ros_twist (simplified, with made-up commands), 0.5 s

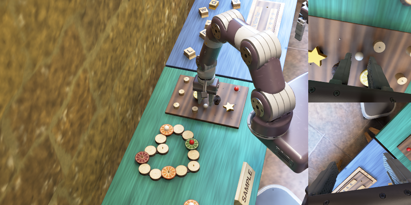R 313 -271 278, 0 0 -100, 0 100 0, 94. L 422 144 55, -1 0 -100, 81 59 -1, 35. Base. Camera -465 890 1376, 57 -33 -75, -56 -83 -7

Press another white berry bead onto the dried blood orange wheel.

right_twist: {linear: {x: 0.000, y: 0.000, z: 0.000}, angular: {x: 0.00, y: 0.00, z: 0.00}}
right_gripper: {position: 0.094}
left_twist: {linear: {x: 0.002, y: -0.004, z: -0.043}, angular: {x: 0.00, y: 0.00, z: 0.00}}
left_gripper: {position: 0.035}
cmd_vel: {linear: {x: 0.000, y: 0.000}, angular: {z: 0.000}}
